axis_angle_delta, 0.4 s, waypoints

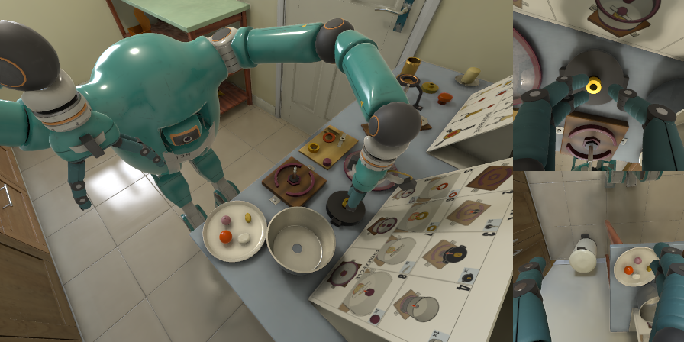R 303 -216 1074, 0 0 -100, 0 100 0, 126, tips 0 -75 146, 12 74 147, -12 74 147. L 623 156 929, 1 0 -100, 21 -98 0, 22, tips 0 20 145, 12 -20 147, -12 -19 146. Base. Camera 683 -198 1422, -47 40 -79, 69 72 -5

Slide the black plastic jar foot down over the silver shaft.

left position: -0.9 0.3 -1.9; rotation: -0.15 -0.73 -0.67 0.1; gripper: 3.2; thumb: 0.0 0.5 0.0; index: 0.0 -0.4 0.0; middle: 0.0 -0.5 0.0
base: 0.0 0.0 0.0
